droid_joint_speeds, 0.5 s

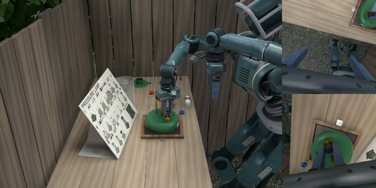R joints 98 -4 -102 66 -77 82 -49, 482 85 124, 1 1 -100, 88 47 1, 21. L joints -8 126 37 119 -47 92 -135, 312 273 332, 0 0 -100, 0 -100 0, 110. Torso joints 352. Base. Camera 536 1389 881, 5 -89 -45, -100 -3 -4

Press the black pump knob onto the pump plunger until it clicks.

[0.00, 0.00, 0.00, 0.01, 0.00, 0.00, 0.01, 0.91, 0.00, 0.00, 0.00, 0.00, 0.00, 0.00, 0.00, 0.00, -0.001, 0.000, 0.000, 0.000]
